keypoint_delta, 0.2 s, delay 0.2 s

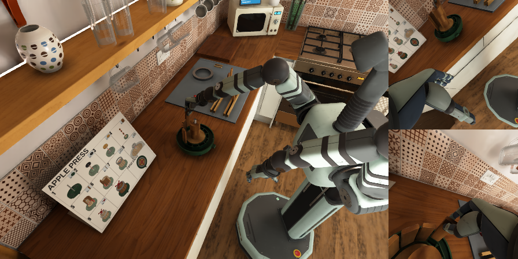R -43 773 799, -30 94 -14, -53 -4 84, 1, tips 13 28 105, 14 46 106, 5 38 53, -9 36 47. L 269 781 427, 40 92 -2, 84 -37 -40, 81, tips 13 10 103, 18 -89 104, 3 -89 105, -11 -90 102. Base. Camera 941, -1 75 66, 100 1 0

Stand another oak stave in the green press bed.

R501504494500500507505500500t503511497i502488496r500501500 L500500500 B500500500
